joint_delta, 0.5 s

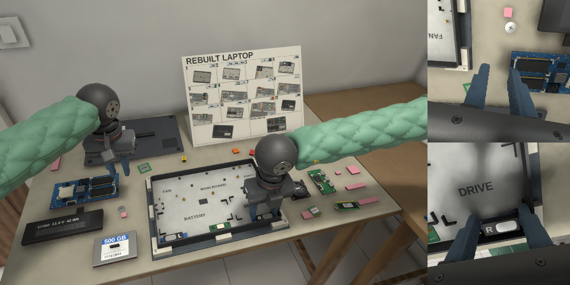R joints 98 29 -101 115 -87 81 -95, 649 18 32, 0 -1 -100, 0 -100 1, 50. L joints 103 55 -101 97 97 -88 32, 813 365 107, 0 0 -100, 16 99 0, 25. Torso joints 515. Camera 286 254 635, 72 -20 -66, -26 -97 1

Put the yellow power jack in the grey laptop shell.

R529531507501534508644500 L487413494448506520532500
